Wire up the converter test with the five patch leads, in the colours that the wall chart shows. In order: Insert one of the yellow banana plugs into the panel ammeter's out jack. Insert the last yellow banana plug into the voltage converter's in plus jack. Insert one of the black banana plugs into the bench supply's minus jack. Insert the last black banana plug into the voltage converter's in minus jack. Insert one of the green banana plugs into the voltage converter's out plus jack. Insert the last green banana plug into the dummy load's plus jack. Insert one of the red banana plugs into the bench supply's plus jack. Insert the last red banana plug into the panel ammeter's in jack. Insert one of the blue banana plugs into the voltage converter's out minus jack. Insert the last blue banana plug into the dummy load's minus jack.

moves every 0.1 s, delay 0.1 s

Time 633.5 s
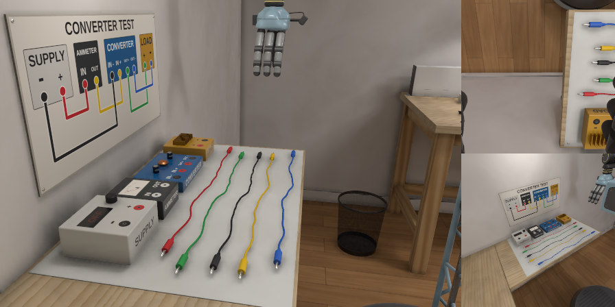C520 R535535560500600500474500403152t500408676i530590678m500590678r470590678e570359533

hold
Ri500503499r500503499
Ri500513494r500513494
Ri500520490r500520490
Ri500527483r500527483
Ri500521485r500521485
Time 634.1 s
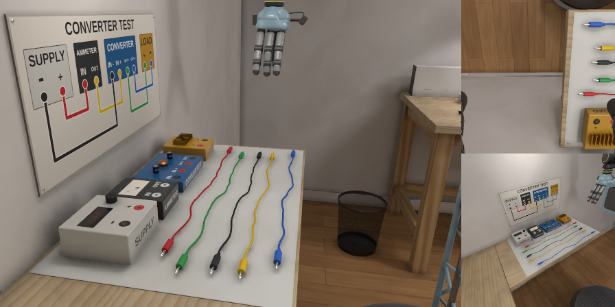C520 R535535560500600500474500403152t500408676i530606671m500590678r470606671e570359533

Ri500513490r500513490
Ri500507494r500507494
hold
hold
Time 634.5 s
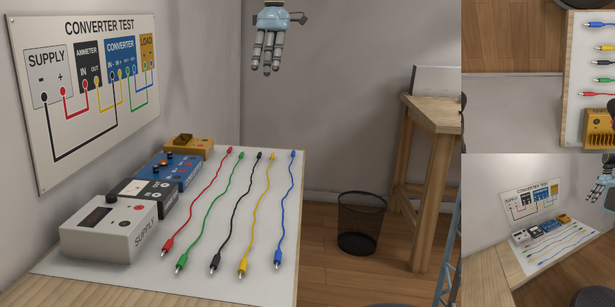C520 R535535560500600500474500403152t500407676i530624658m500590678r470624658e570359533

R500501496t500504500m500497500
R499502490499502501500t500507500m500493500
R497504481498505503500t500510500m500490500
R497505475498508505500t500510499m500490499
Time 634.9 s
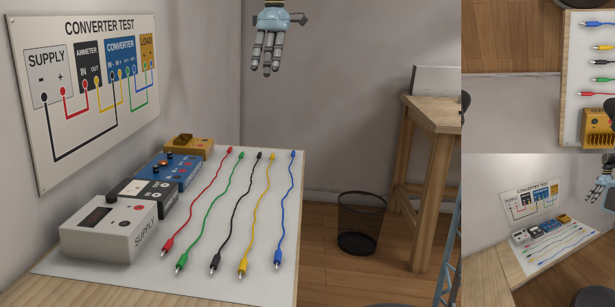C520 R535536557499600500472499404148t500413676i530625657m500584679r470625657e570359532

R497506469495509508500t500509499m500490499
R496508464492510510500t500508500m500490500
R496509462489509510500t500507500m500490500
R496509461486507510500t500506500m500490500e539519541
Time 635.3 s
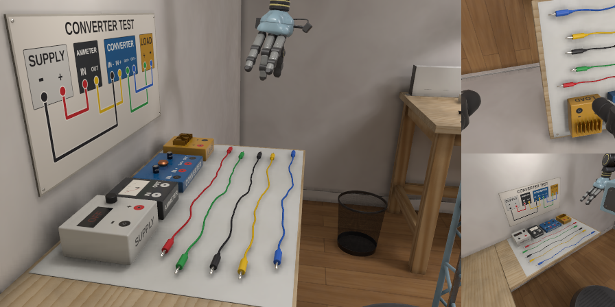C520 R533539544488599493461489409124t500424676i530625657m500571678r470625657e574360536

R495509459484505510500t500507500m500489500e545527547
R495510458481501510500t500508500m500489500e549537551
R494511458479498509500t500508499m500489500e549547552
R492511457478495507500t500508500m500489500e542554549
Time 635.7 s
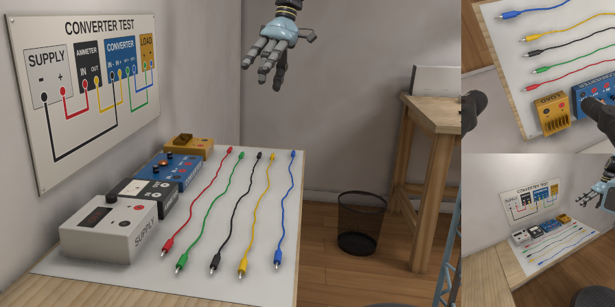C520 R531543527476593473459465416102t500432676i530625657m500558678r470625657e589369552

R492511456478493505500t500508500m500489497
R492512454478491502500t500509500m500489492
R492513454478490500500t500510500m500489488
R491513454479489499500t500510500m500490486
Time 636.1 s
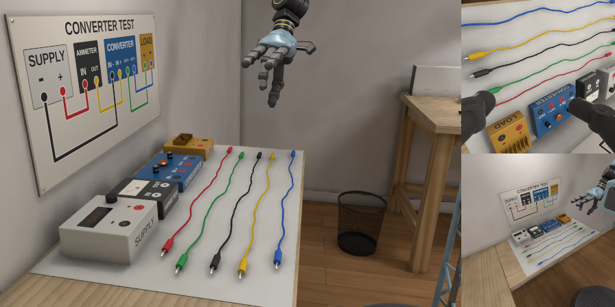C520 R528547509476580446469440426078t500441676i530625657m500542672r470625657e599389567

R491513455480489497500t500509499m500490490
R492513455481489494500t500509494m500490495
R491513454482488492500t500510489m500490498e457545497
R491513453485488489500t500511485m500494499e448541489
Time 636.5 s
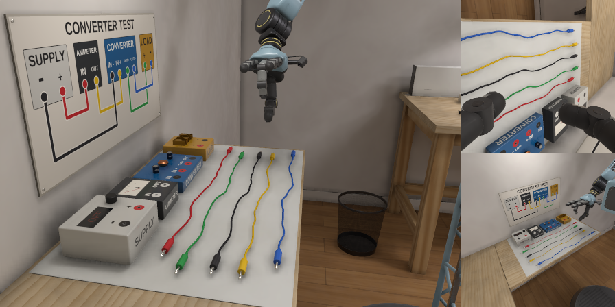C520 R525552490490563423475424440053t500453673i530625657m500529660r470625657e593411573

R491513454488489486500t500510487m500495500e443534482
R491513454493492483500t500510492m500495500e440525475
R491513453497496481500t500508497e439516469
R492513452503502481500t500506500
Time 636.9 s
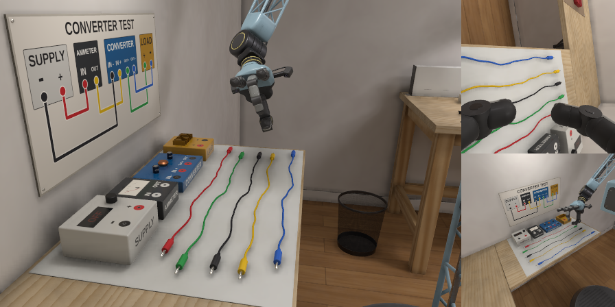C520 R521557472512551415467421448032t500467658i530625657m500522660r470625657e571425567

R493513452507506482500t500505501
R494512453509510483500t500506500
R494512453510513485500t500505500
R494513454511514486500t500505500
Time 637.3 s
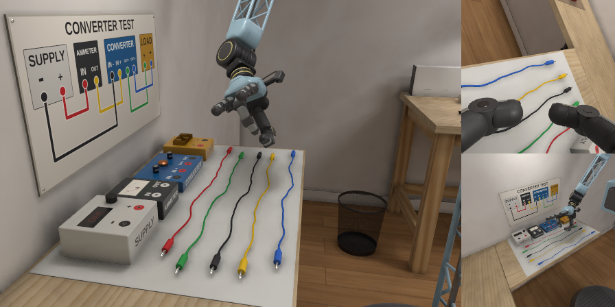C520 R518562452517554418443437447024t500473658i530625657m500521660r470625657e550426554

R494513454511515487500t500501499i500498501m500496499r500498501
R494514454511516488500t500499500i500500501m500500501r500500501
R494514454510517489500t500500499m500499500
R495514454509518490500t500502500m500501500
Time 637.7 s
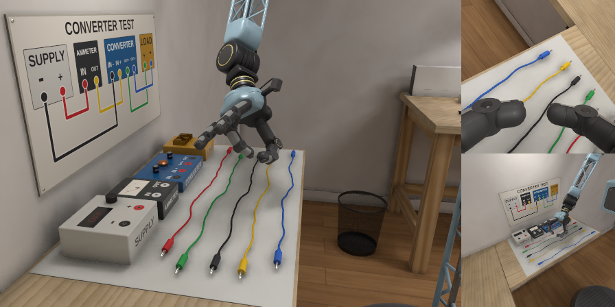C520 R516568434512563423422457453021t500475658i530624657m500519660r470624657e538426542

R495515454509519490500m500501500
R494517454509519491500
R494518456508518492500
R495519460507517492500
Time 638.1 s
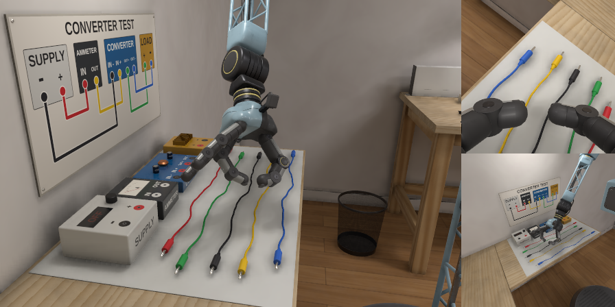C520 R513575416503571430408475471020t500477657i530624657m500520660r470624657e529431532

R496518466507516493500
R496516472506513495500
R497516478504509497500
R497514484503506498500e497524493
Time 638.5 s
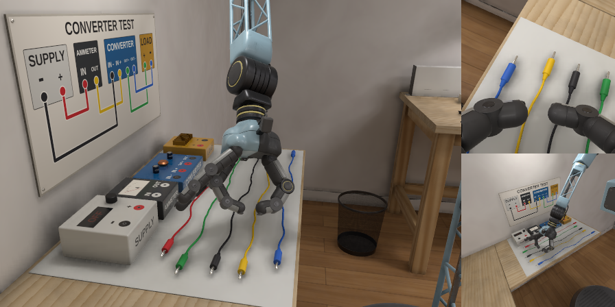C520 R511583403496577436402486488019t500477657i530624657m500520660r470624657e523442524

R498513489502504499500e499521496
R499510494
R499507497500501500500
hold
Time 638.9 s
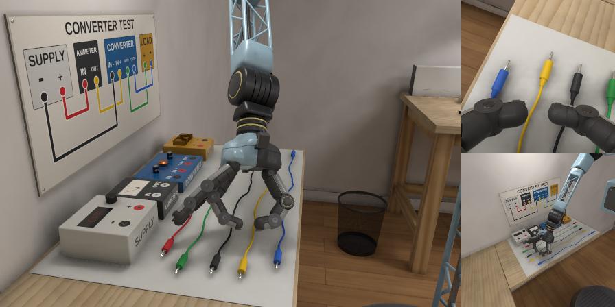C520 R511588399495578438401488493019t500477657i530624657m500520660r470624657e522450522

R500501500
hold
R501500500
hold
hold
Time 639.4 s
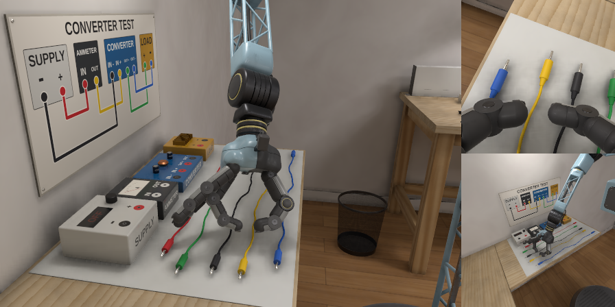C520 R511588399495578438401488493019t500477657i530624657m500520660r470624657e522451522

R500500501500502500500
R501500502500505500500
R502501503500508500500
R503503504500510500500
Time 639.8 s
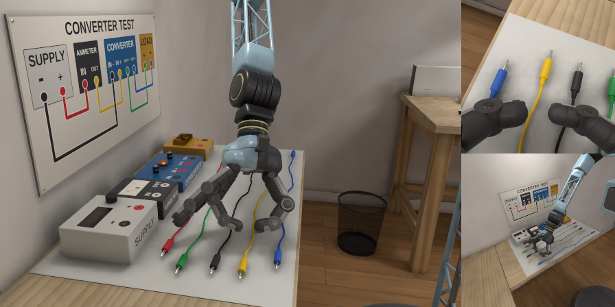C520 R511588399493578438401488496019t500477657i530624657m500520660r470624657e524453524

R503504503500512500500
R502505502500512500500
R502504501500510501500
R502503501500507501500e523531515
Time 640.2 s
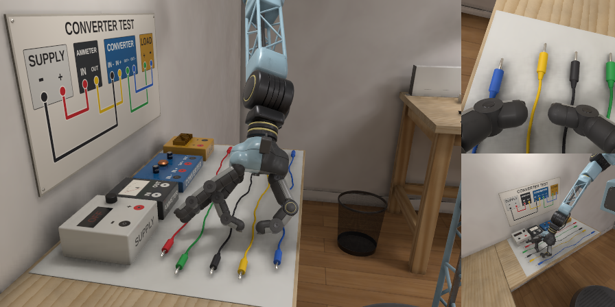C520 R511590400484578440401488511019t500477657i530624657m500520660r470624657e534467534

R501502500500505500500
R500502501500504500500
R500501500
hold
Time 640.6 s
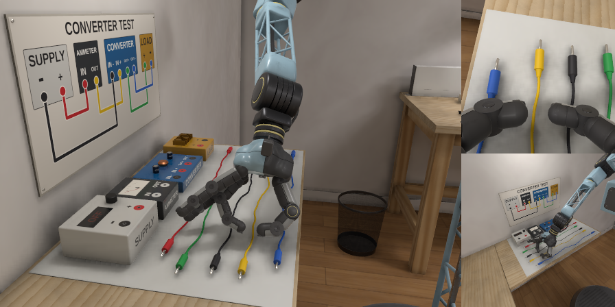C520 R512591400479578442403488519019t500477657i530624657m500520660r470624657e540476538

hold
R500501500
R501503500
R501505500
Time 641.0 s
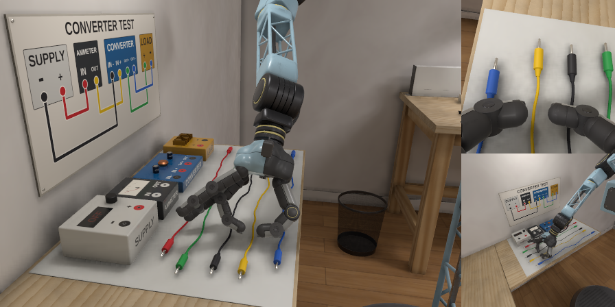C520 R512591400478578442403488519019t500477657i530624657m500520660r470624657e541477539

R501506499
R500506500
R500506500
R500506501
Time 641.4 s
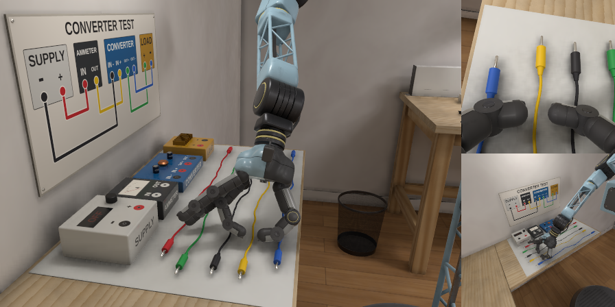C520 R512593400479578442403488519019t500477657i530624657m500520660r470624657e542479538

R501506500499500500500
R501505500
R500504500
R500503500
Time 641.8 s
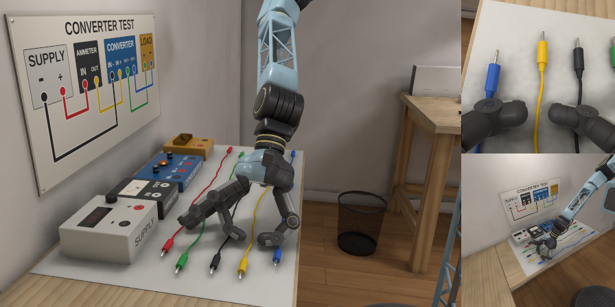C520 R512596400479578441403488519019t500478657i530624657m500520660r470624657e542481538

R500504499
R500500500
Rt500499501
Rt500498502
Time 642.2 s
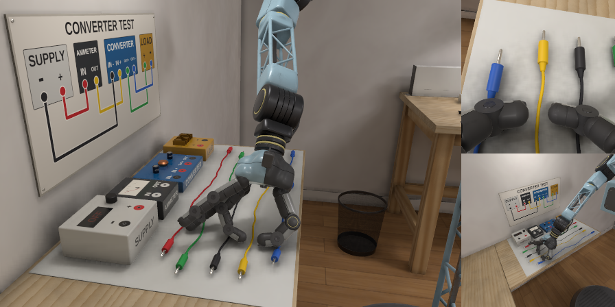C520 R512596400479578441403488519019t500478657i530624657m500520660r470624657e542480538

hold
hold
hold
R497500490
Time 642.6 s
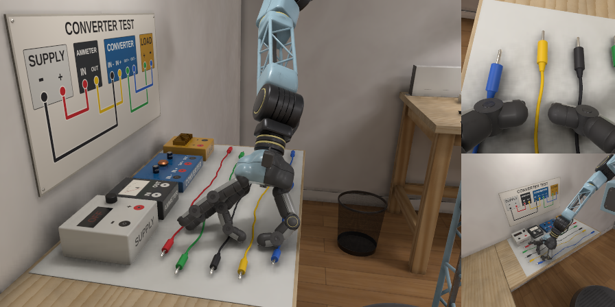C520 R512596400479578441403488519019t500478658i530624657m500520660r470624657e542480538

R494500481
R493500474
R494500475t500502500m500498500
R495500476t500502499m500498499e491511482
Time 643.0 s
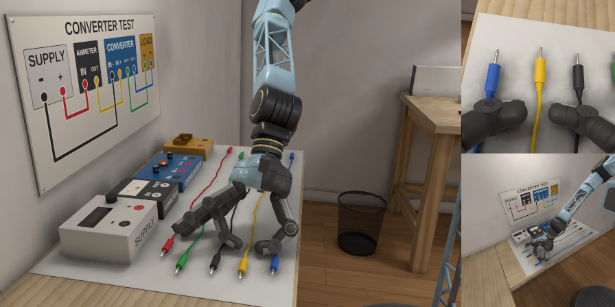C520 R510596393479578441403488519020t500477658i530624657m500520660r470624657e539482533

R496500477t500505498i500495504m500494497r500495504e493512483
R498500485t500507497i500493506m500489495r500493506e496509489
R499500493t500500501i500501499m500500501r500501499e499505496
Rt500502501m500500503e501503500
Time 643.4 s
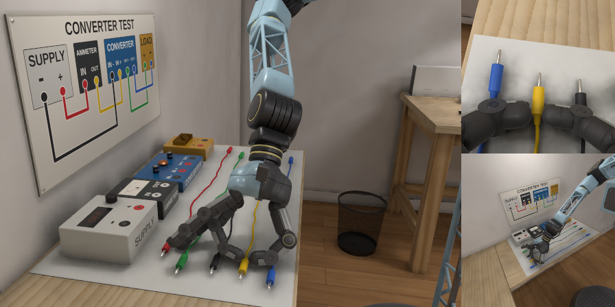C520 R509596386479578441403488519007t500482656i530620661m500512657r470620661e535485527

Rt500500501i500504497m500500501r500503497
Rt500505497i500496503m500491496r500496504
Rt500501500i500501500m500500501r500501499
Rm500502502
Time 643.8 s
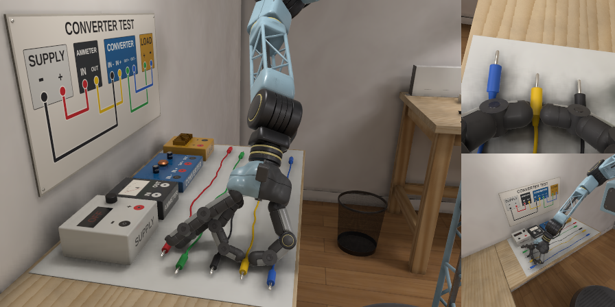C520 R509596385479578441403488519006t500483657i530621660m500512658r470622659e535486527

Rt500504499i500501500m500496499r500501500
Rt500508497i500492506m500488494r500495505
Rt500510495i500493506m500484491r500492506
Rt500511494i500492506r500492506
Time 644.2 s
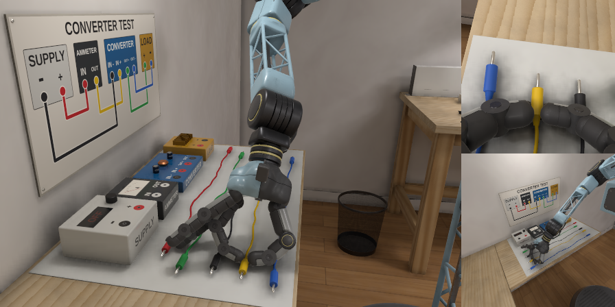C520 R509596386478578441403488519006t500484658i530619662m500513660r470621660e535486527

Ri500492506m500483490r500492506
Ri500492506r500492506
Ri500492505
Ri500492505r500492506
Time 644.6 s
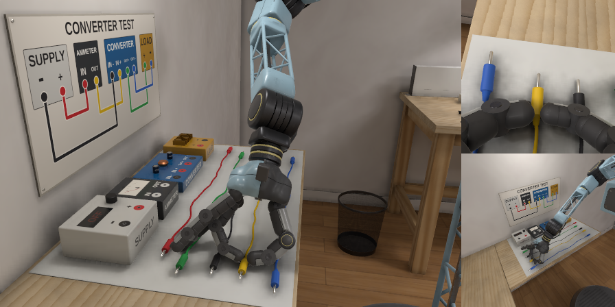C520 R509596386478578441403487519005t500484658i530610668m500512660r470616664e535486527

Ri500492504
Ri500493504r500492505
Ri500494503r500492506
Ri500494503
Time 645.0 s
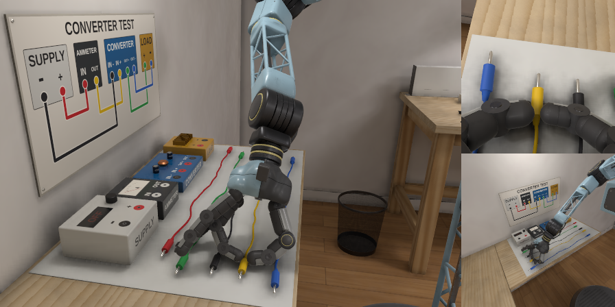C520 R508596386478578441403487520005t500484658i530601674m500512660r470615665e535486527

hold
Rt500512494i500497501m500482490
R500498500t500514492i500498501m500479487
R501494500500499499500
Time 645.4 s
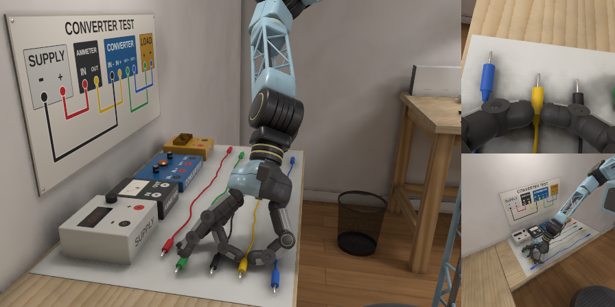C520 R509595386477578442403486520005t500484658i530596676m500512660r470614666e536486527

R500488501501498501500t500515491m500478486
R499482501503496504500
R497478504505492509500e490476499
R496477506508489513500e487472496
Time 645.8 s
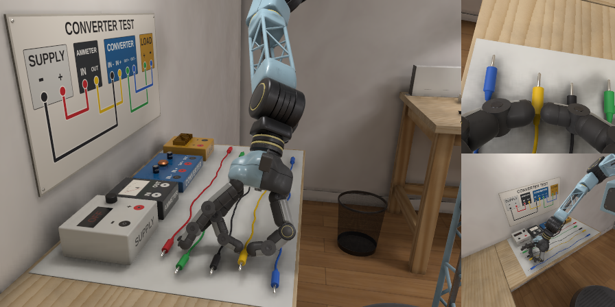C520 R508590386477579443403482516005t500484659i530595676m500513661r470608670e534482527

R494477509510487516500e486468496
R492476511511485518500e485464495
R489477515512484519500e486460496
R488478518512483519500e488460495
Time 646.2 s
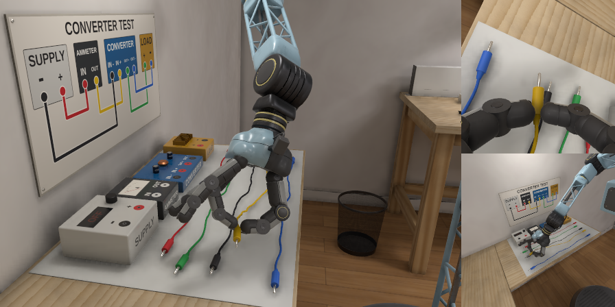C520 R505581390469580449409460493005t500485659i530595677m500513661r470608670e529469526

R487481520512483519500
R486483521512483519500
R485486522512482519500
R484487522512482519500
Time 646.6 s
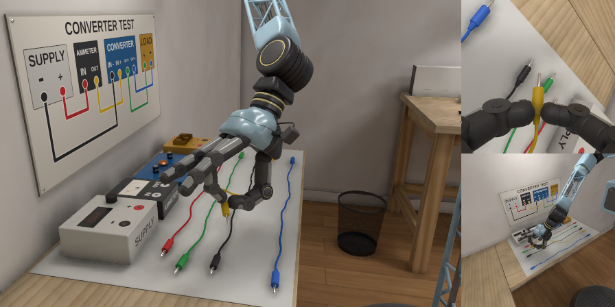C520 R500573399459579453427441465005t500485659i530595677m500513661r470608670e525453525

R484489523512482518500e497470499
R485490524512482518500e501474502
R485491525512482518500
R484492525511482518500
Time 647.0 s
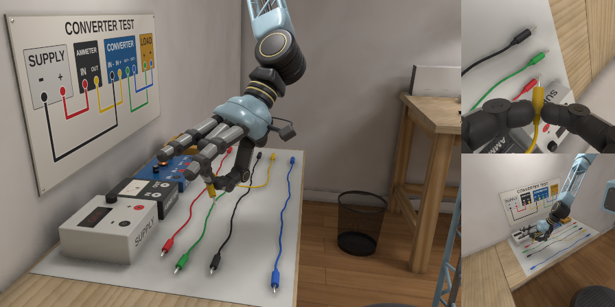C520 R493569408452575455456434439005t500485659i530595677m500513661r470608670e524441525

R483492525511482517500
R483493526511482517500
R484493526511482517500e508484509
R484495526511481518500e510488513
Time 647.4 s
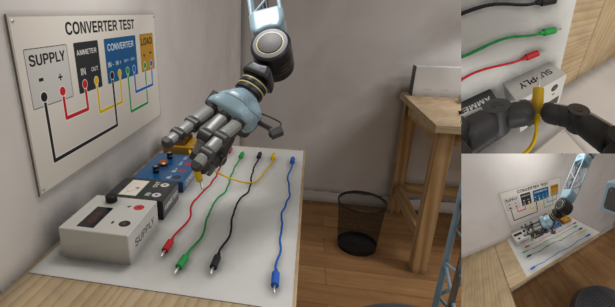C520 R487565418446570453490439422005t500485659i530595677m500513661r470608670e525431527

R483496527511481518500e511491514
R483496527511481517500e512493514
R483498527511481517500
R483499526511481517500
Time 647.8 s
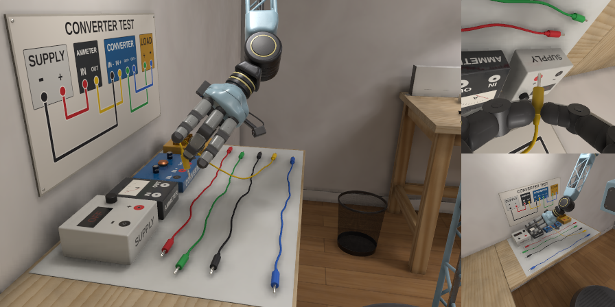C520 R480563429443564448525453415005t500485659i530595677m500513661r470608670e530427532

R482501526512482518500
R482503525513483518500
R484507522514486516500
R486509517514490513500e490492487
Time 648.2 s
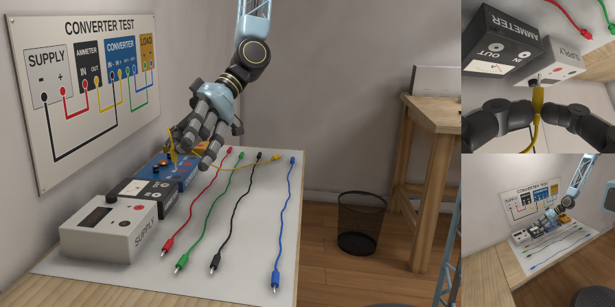C520 R473564439442559444555478419005t500485659i530595677m500513661r470608670e533426537

R488512511513495509500e484492479
R489514507510498505500
R493515503507500502500
R496512501
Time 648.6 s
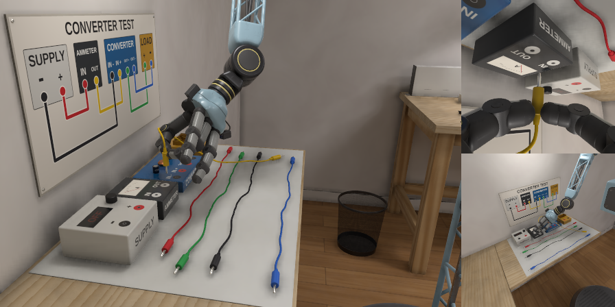C520 R468569443439561449563497422005t500485659i530595677m500513661r470608670e529424531

R499507499
R500503500
hold
hold
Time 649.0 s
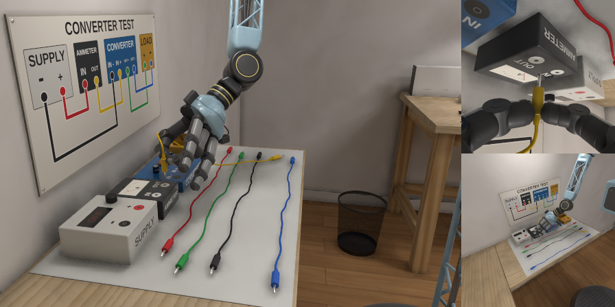C520 R467572443439562451562499422005t500485659i530595677m500513661r470608670e526426527

R499502500501500501500
R499504501
R499506501502500502500
R500506501502500502500
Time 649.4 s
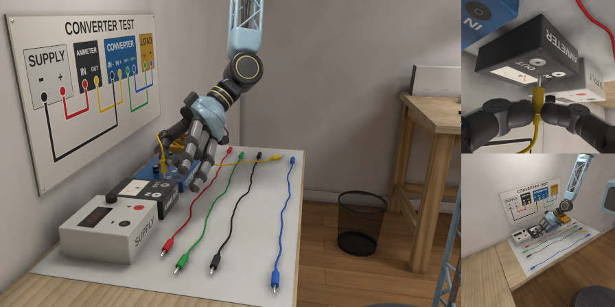C520 R467573444438562451562500422005t500485659i530595677m500513661r470608670e526426527

R500506500
R500506501501500501500
R500505501
R500504500
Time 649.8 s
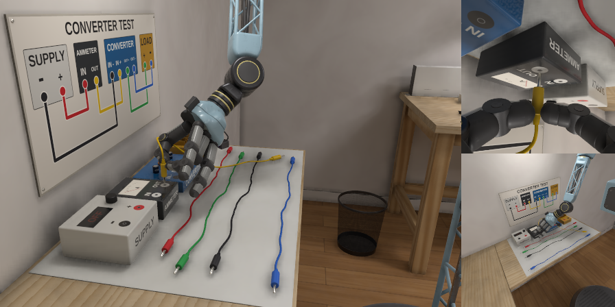C520 R467575444437562452562503422005t500485659i530595677m500513661r470608670e524428525

R500504500
R500504500
hold
hold
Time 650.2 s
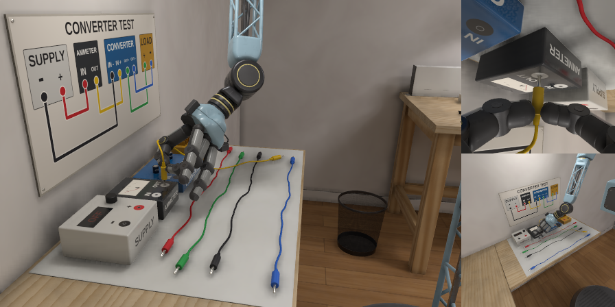C520 R467577444437562453562503422005t500485659i530595677m500513661r470608670e524430525

hold
R500501500t500518488m500472481
Rt500519487m500471479
R500502500m500470479
Rt500520487
R500502500
R500503500
R500504500
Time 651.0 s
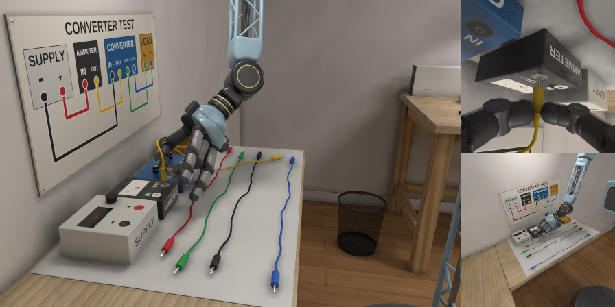C520 R467577444437562453562503422005t500485659i530595677m500513661r470608670e524430525

R500505500
R500506500
R500506500
R501505500
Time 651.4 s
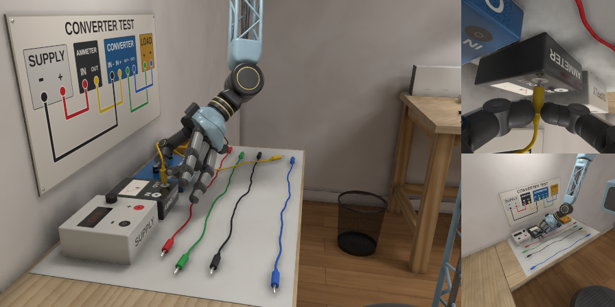C520 R467579444437562453562503422004t500485659i530595677m500513661r470608670e524431525

R501506500
R500507500e501508502
R500508500
R500507500
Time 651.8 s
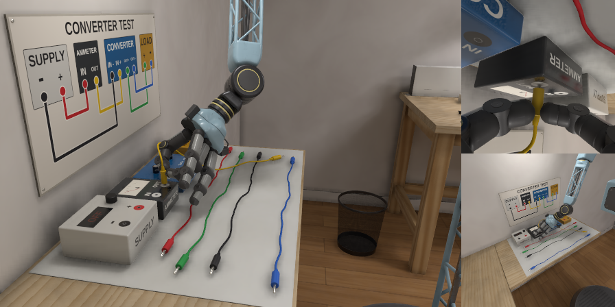C520 R467580444437561453562504422004t500484660i530595677m500512661r470608670e524433525

R500505500
hold
R500503500
hold
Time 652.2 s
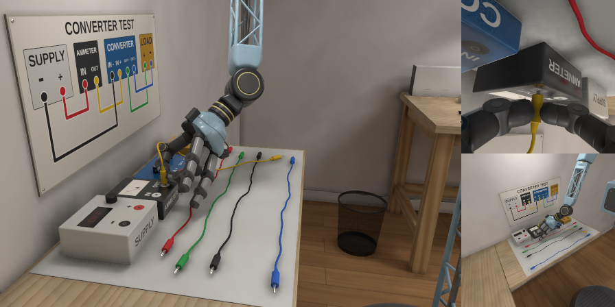C520 R467581444437561453562504422004t500484660i530595677m500512661r470608670e524434525

R500502500
hold
hold
hold
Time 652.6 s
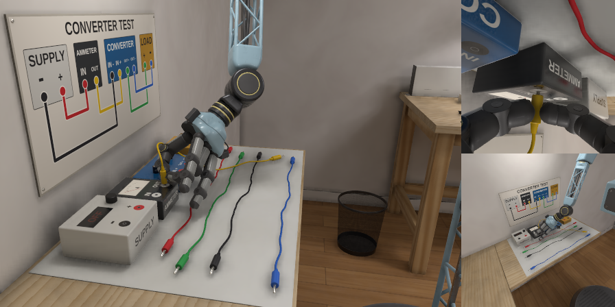C520 R467581444437561453562504422004t500484660i530595677m500512661r470608670e524435525

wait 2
R500501500t500513491m500481488
R500500500t500502499m500496499
Rt500499500m500501500
R499499500
R498498498t500499500
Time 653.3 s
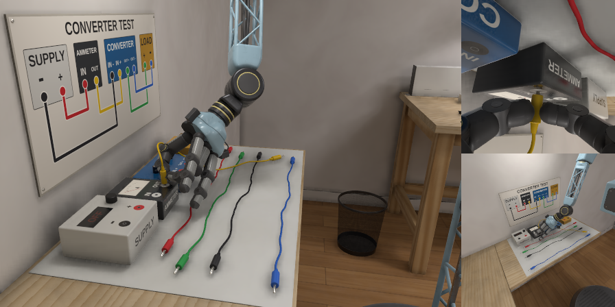C520 R467581444437562453562503422005t500484660i530595677m500512661r470608670e524434525

R496497497t500498500m500502500
R494496495t500495500m500504500
R494497495t500494499i500513493m500506500r500507495
R496498496t500496498i500518490m500505499
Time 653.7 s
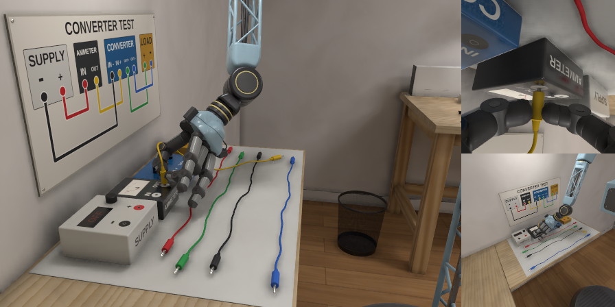C520 R466580443437562453562503422010t500481660i530595677m500514661r470608670e523433524

Rt500499498i500519489m500502499r500506495
Rt500501499i500516489r500506495
Rt500504499i500513489m500498500r500511491
Rt500506500i500508493m500495500r500512490
